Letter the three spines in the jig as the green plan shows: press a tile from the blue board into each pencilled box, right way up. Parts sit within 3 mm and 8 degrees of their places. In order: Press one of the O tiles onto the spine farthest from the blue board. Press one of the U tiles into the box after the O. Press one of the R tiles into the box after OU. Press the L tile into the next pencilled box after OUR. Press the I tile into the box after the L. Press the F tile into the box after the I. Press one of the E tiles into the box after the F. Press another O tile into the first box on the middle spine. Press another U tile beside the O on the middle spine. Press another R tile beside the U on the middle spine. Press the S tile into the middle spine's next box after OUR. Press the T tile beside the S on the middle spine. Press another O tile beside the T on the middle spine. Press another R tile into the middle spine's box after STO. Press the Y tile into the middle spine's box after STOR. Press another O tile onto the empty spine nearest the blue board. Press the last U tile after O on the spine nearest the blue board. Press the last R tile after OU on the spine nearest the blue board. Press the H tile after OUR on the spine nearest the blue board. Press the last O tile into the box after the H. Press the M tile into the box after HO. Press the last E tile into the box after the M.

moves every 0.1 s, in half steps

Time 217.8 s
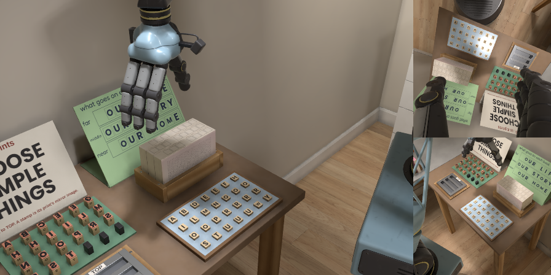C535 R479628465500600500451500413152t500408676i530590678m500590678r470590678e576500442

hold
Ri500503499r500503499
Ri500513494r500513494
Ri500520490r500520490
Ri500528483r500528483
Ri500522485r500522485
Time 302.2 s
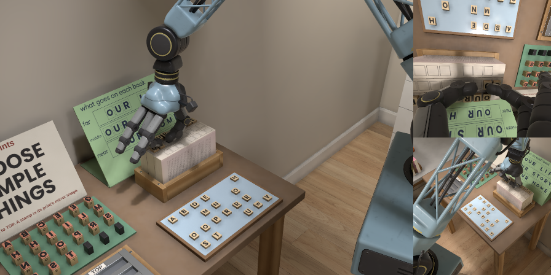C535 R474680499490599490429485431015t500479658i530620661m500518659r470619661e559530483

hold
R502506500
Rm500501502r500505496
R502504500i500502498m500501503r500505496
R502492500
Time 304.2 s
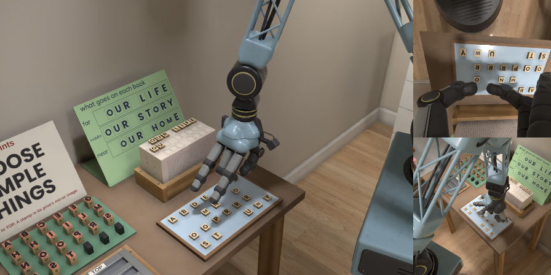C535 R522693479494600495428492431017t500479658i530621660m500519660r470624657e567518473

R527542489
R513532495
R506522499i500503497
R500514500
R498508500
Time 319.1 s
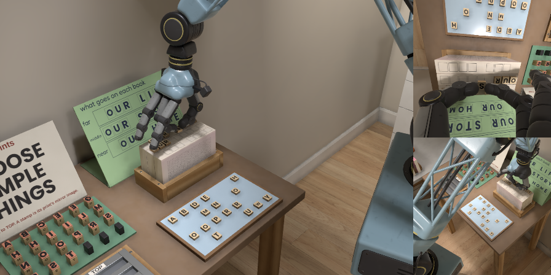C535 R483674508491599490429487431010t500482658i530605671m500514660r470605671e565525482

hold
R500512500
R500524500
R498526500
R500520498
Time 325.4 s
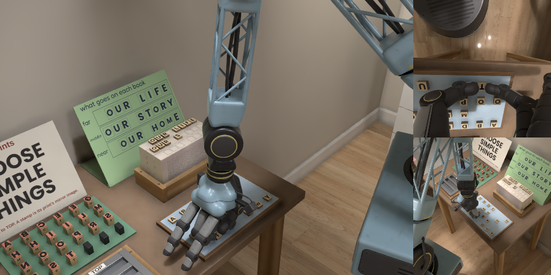C535 R506709443495600495428493431011t500481658i530624657m500516661r470625657e533527448

Ri500493506r500493506
Rt500502499i500492506r500493506
Ri500492506r500492506
Ri500492506r500492506
Ri500493505r500493505
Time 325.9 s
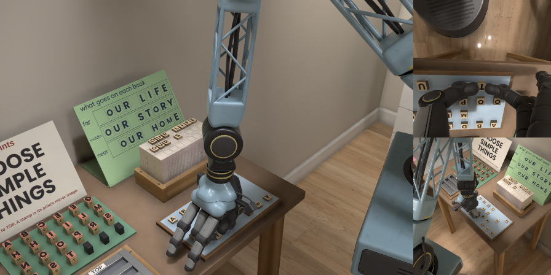C535 R506709443495600495428493431011t500481657i530613666m500515660r470614666e533527448

R500500500i500492505r500494504
R500494500
R500484502r500496502
R498468510t500503499r500497502
R493454523m500497499
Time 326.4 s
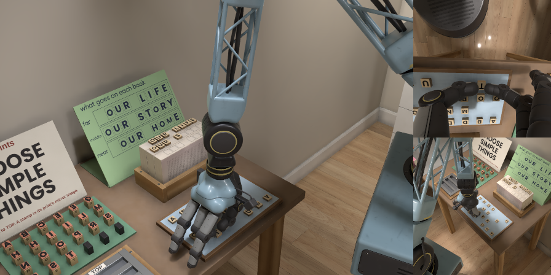C535 R506706443495600495428493431010t500481657i530606670m500514660r470607670e536524448

R488446547e561468531
R481444565498500502500e569470543
R477442575e571476553
R478444579
R477444581498500502500
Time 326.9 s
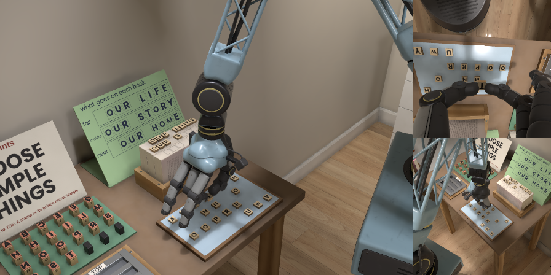C535 R501690461494600495428492431010t500482658i530606670m500515660r470606671e554517459

R476446579
R475446581498500502500
R475450583498500502500
R476458587497500504500
R475468591
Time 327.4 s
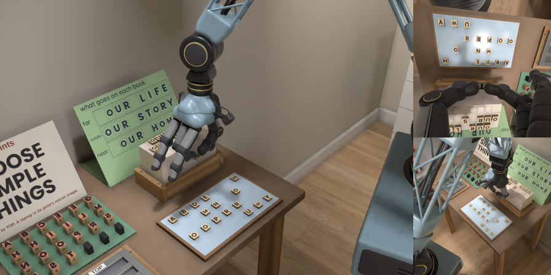C535 R495676483492599492429489431010t500482658i530606670m500515660r470606671e568515470

R473478592
R471486592500500502500
R475490585
R479494571500500502500
R484502550500500502500
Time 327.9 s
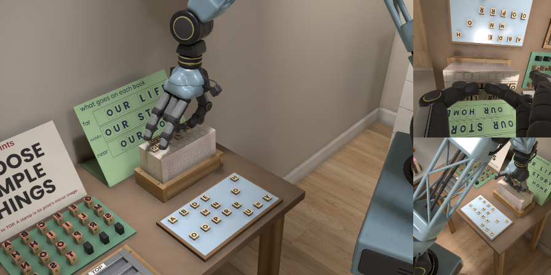C535 R488672506491599491429487430010t500482658i530606670m500515660r470606671e570522481

R489508533500500502500
R494508519
R496508507
R498508502
hold
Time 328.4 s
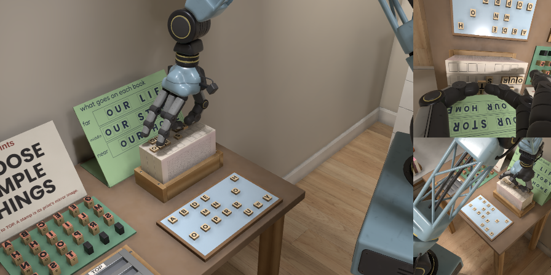C535 R487674511490599491429487430010t500482658i530606670m500515660r470606671e569525484

R500500500
hold
hold
R500514500
R500524498
R498526500
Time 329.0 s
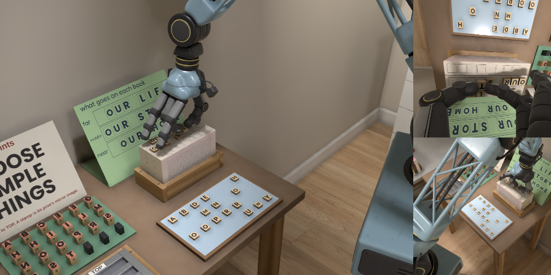C535 R486677511490599491429487431010t500482658i530606670m500515660r470606671e568526485

R500518500
R500512500
R500508500
hold
Rt500502499
Rt500501500m500499500
Rt500499500m500500501
Rm500501500
Rt500498500
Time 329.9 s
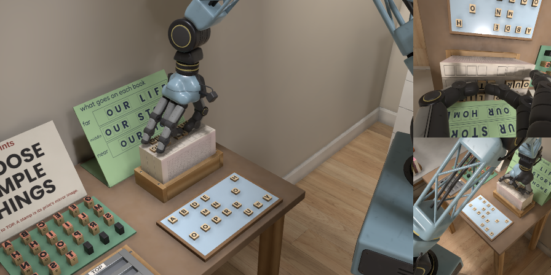C535 R486680511490599491429486430010t500481657i530606670m500515659r470606671e567528486

Rt500498500m500502500
Rt500498500m500503501
R500496500
R502488500m500503502
R509490508i500503498r500503498
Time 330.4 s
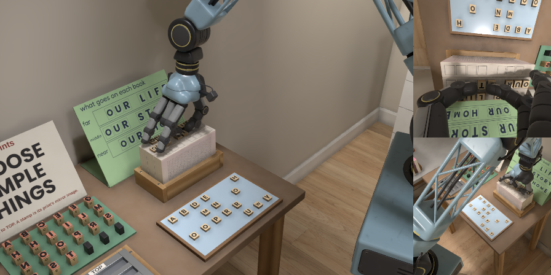C535 R486679511490599491429487430015t500479658i530606670m500517659r470606671e567527486

R517498516i500511493r500511493
R514510513i500513491r500514490
R505516503i500512491r500512491
R498512498i500509493
Rr500505496
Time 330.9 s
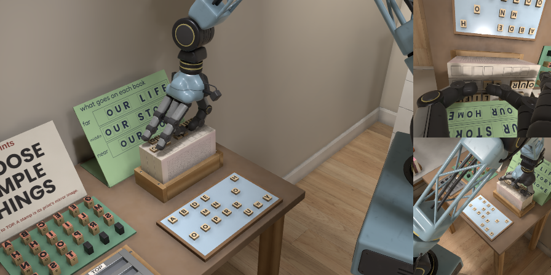C535 R489680513490599491429486430015t500479657i530621660m500517658r470619662e568528487

Rm500502503r500505496
Rt500500501
R502504500m500503504
R502492500r500502498
R502478498m500504504
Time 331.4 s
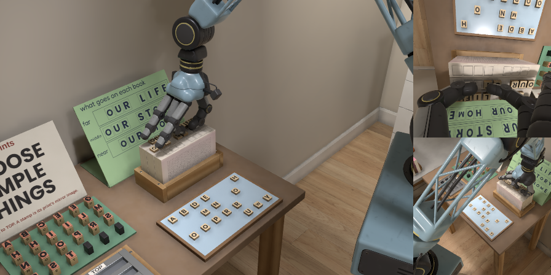C535 R489679514490599491429486431017t500479658i530624658m500519661r470622660e569527487

R513468486
R528466471500500498500m500500499r500504497
R548478455i500501499
R561494439502500498500r500502498
R569510434503500496500r500501499
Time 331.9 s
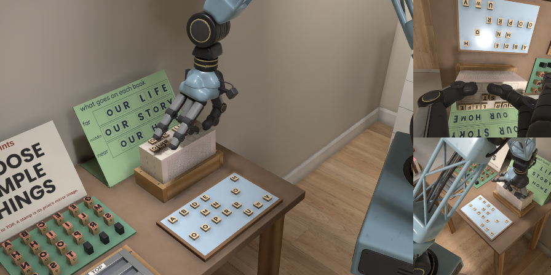C535 R500674502491599493429488430018t500479658i530624657m500520660r470624657e575518479

R567522434
R561542443501500496500
R555558450
R546570454501500496500
R543576460503500496500
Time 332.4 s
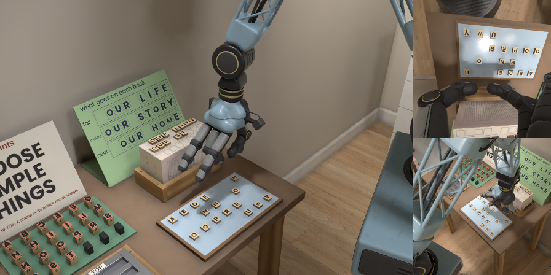C535 R515688488494600494429491430018t500479658i530625657m500520660r470624657e572516475

R533572468503500496500
R525562477
R515546485502500498500
R507534493
R503522496
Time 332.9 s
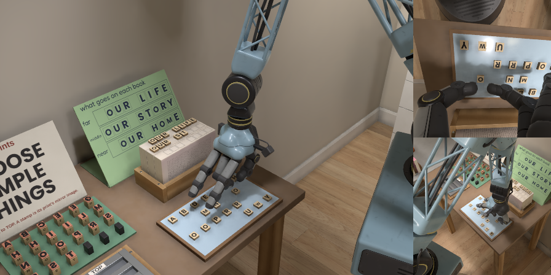C535 R520702483495600495429493430018t500479658i530625657m500520660r470624657e560523476

R500514500500500498500
R500506500
hold
R500502500
hold
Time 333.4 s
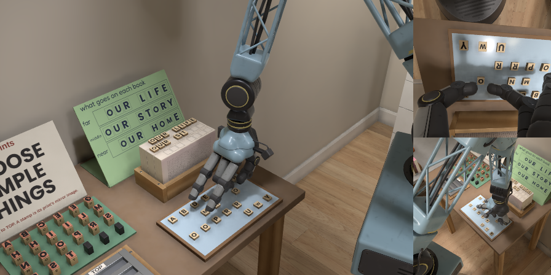C535 R520704483496600495429494430018t500479658i530625657m500520660r470624657e558525476

hold
hold
R502512500
R504524501
R502524500
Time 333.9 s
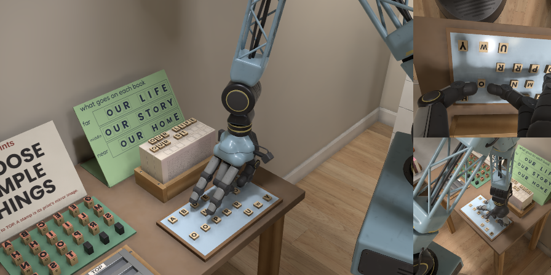C535 R521707483496600495429494430018t500479658i530625657m500520660r470624657e556527477

R502518500t500502500m500498500
R500512500t500505500m500495500
R500506500m500495500
R500502500t500504500m500495500
Rt500500499m500498499
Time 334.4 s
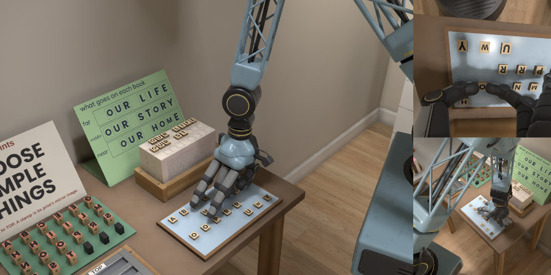C535 R521709483496600496428494430011t500482659i530625657m500517661r470624657e554529478

Rt500501498i500495504m500495497r500495504
Ri500493506r500493506
Rt500502499i500493506r500493506
Ri500492506r500492506
Ri500492506r500492506
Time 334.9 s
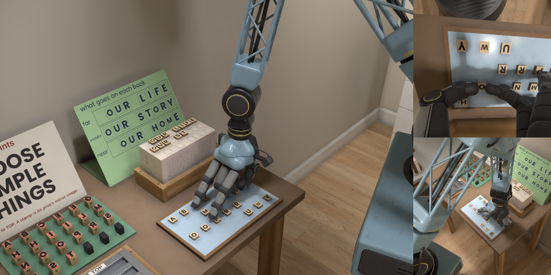C535 R521709483496600495429494430010t500482658i530616664m500515659r470617664e554529478

Ri500492506r500492506
R500500500i500492505m500497499r500492505
R500494500
R502484502
R497468505t500503499i500495503m500497499r500494504
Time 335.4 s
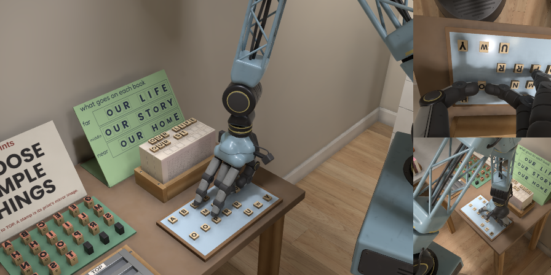C535 R521706483495600495429493430010t500482658i530608669m500515660r470609669e556528478

R490448510500500500500
R480430520498500502500
R473418531
R466414538498500502500
R461414539497500504500
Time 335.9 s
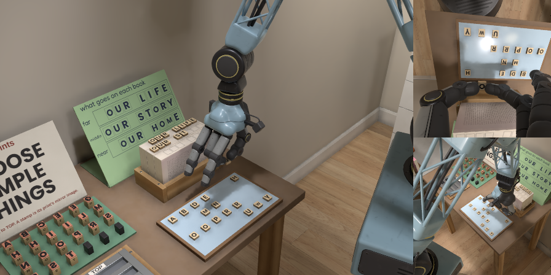C535 R514686490494600494429492430009t500482658i530606670m500515660r470605671e571518475

R456420546497500504500
R448432555495500503500
R438454565495500503500
R432474572
R437488567497500504500
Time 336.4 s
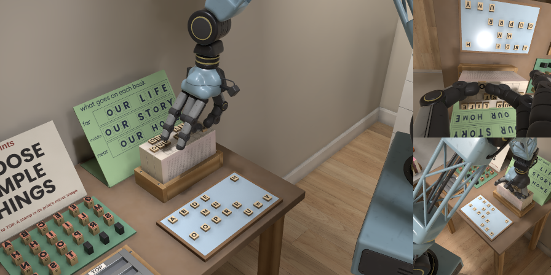C535 R498672507492599492429488431009t500482658i530606670m500515660r470605671e576518479

R448496555
R463504539
R474508525500500502500
R487510514
R496510507
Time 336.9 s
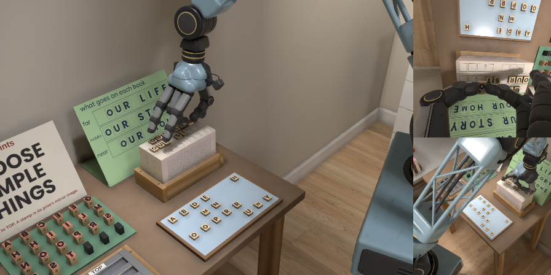C535 R491673515490599490429486431009t500482658i530606670m500515660r470605671e573525486

hold
R498502500
hold
hold
R500514498
R500526498
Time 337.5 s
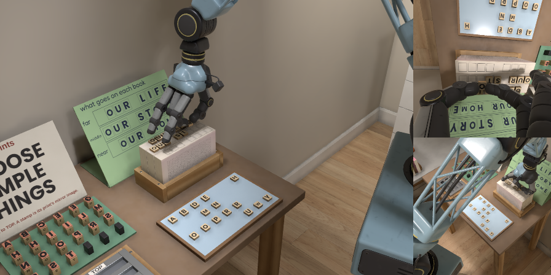C535 R490675515490599491429486431009t500482658i530606670m500515660r470605671e572526487

R498526498
R498518498
R500512498
R500508500
hold
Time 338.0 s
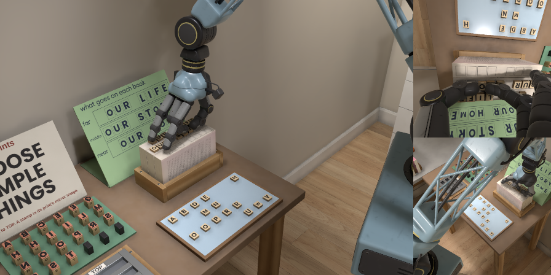C535 R490680515490599491429486431010t500482658i530606670m500515659r470605671e570528488

R500506500t500501499
Rt500501500m500499500
Rt500499500m500500501
Rm500501500
Rt500498500
Rm500502501
R500502500t500498500m500503501
R500496500m500503502
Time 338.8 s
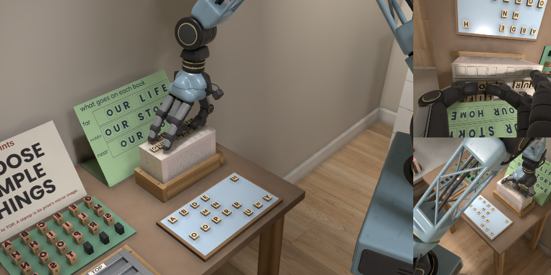C535 R490680515490599491429486431013t500480658i530606670m500516658r470605671e570528488

R502490502m500504502
R509490508
R515498515i500508495m500501500r500509494
R512510513i500513491m500499500r500514491
R503516505i500514490m500499500r500515489
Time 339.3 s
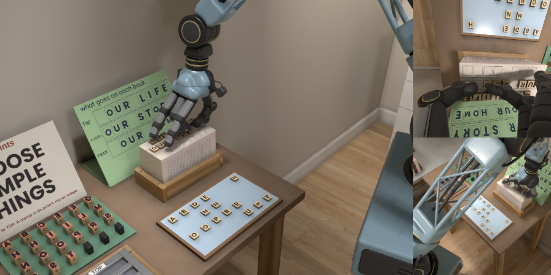C535 R492680517490599490429486431016t500480657i530615665m500519659r470615665e572528489

R500510500i500510492r500510492
hold
Ri500503498
Rm500500503
R502504500
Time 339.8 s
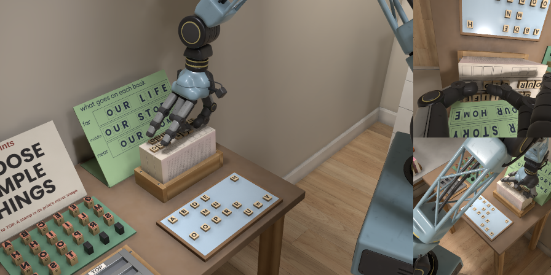C535 R492680517490599491429486431015t500480657i530624658m500518658r470622659e572528489

R502492500
R502478498t500499500m500502503
R512468480
R527468457i500501499m500501499r500501499
R542482433502500498500m500500499r500502499
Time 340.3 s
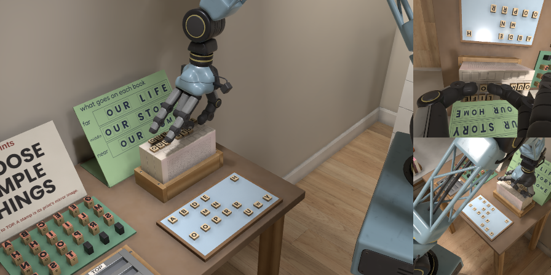C535 R495674512490599491429486431018t500479658i530623658m500520661r470623659e575523485

R552502415
R554518407501500496500i500502498r500501499
R555530411501500496500
R552544417501500496500
R547556420503500496500i500503497
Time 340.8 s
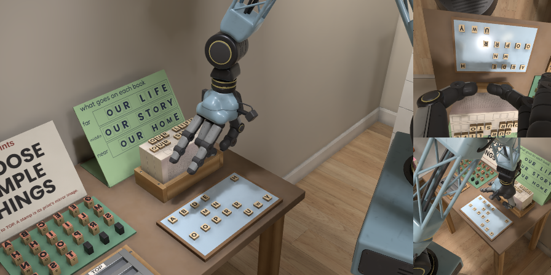C535 R511682487492599493429490431017t500479657i530622659m500520660r470624657e575515473

R544564425503500496500
R543566427
R537564440501500496500
R528558455503500496500
R516546471
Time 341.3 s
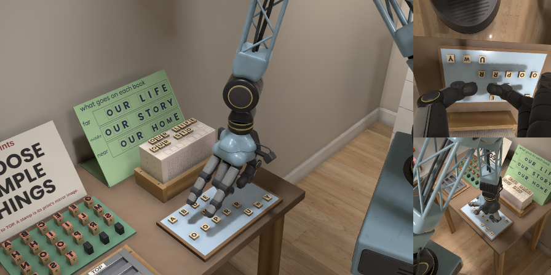C535 R520699471495600495428493431017t500479657i530622659m500520660r470624657e559519469

R509534486
R505522497
R500514500
R500508500
hold
